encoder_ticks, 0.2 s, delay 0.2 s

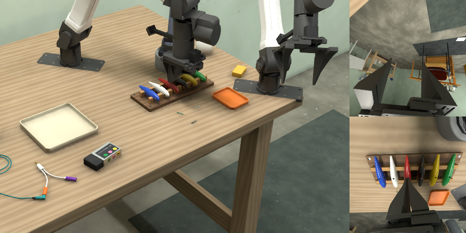R joints 72 26 88 64 90 10, 162 31 53, 1 3 -100, -88 48 0, 3. L joints -24 -37 125 54 82 -5, 268 370 165, 61 12 -78, -26 96 -6, 75. Camera 1527 302 886, -81 -15 -57, -21 98 3
2863,2339,3054,2779,3074,2163,3,1776,1627,3472,2662,2980,1996,75

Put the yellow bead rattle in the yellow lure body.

2863,2339,3044,2792,3074,2163,0,1776,1627,3472,2662,2980,1996,75
